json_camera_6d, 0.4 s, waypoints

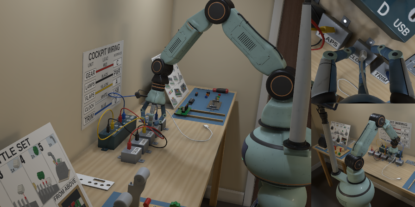R -21 86 1743, -20 97 13, 11 -11 99, 40, tips 0 -30 147, 28 13 146, -21 9 143. Base. Camera 636, 7 -96 -29
{"arm": {"position": [-0.021, 0.086, 1.743], "rotation": [-0.974, -0.210, 0.088, 0.113, -0.108, 0.988], "gripper": 0.040, "thumb": [0.000, -0.030, 0.147], "index": [0.028, 0.013, 0.146], "middle": [-0.021, 0.009, 0.143]}, "base": [0.000, 0.000, 0.000]}

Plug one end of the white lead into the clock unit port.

{"arm": {"position": [-0.019, 0.088, 1.743], "rotation": [-0.974, -0.208, 0.089, 0.113, -0.107, 0.988], "gripper": 0.058, "thumb": [0.000, -0.030, 0.146], "index": [0.026, 0.016, 0.146], "middle": [-0.041, 0.031, 0.147]}, "base": [0.000, 0.000, 0.000]}
